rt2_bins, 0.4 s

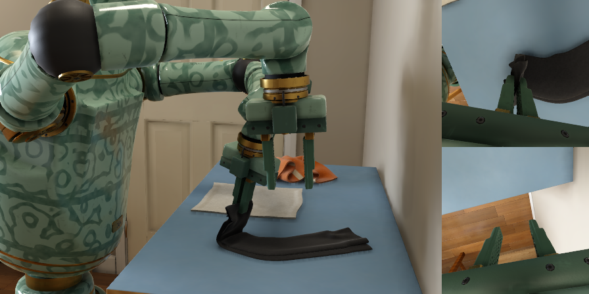R 548 -283 1011, 9 0 -100, 100 -1 9, 43. L 433 -14 877, -21 11 -97, 87 -43 -23, 6. Base. Camera 591 -1036 1217, -19 96 -21, 98 19 1

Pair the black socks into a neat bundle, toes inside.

0 128 128 128 128 128 128 155 155 120 102 137 146 127 244 128 128 128
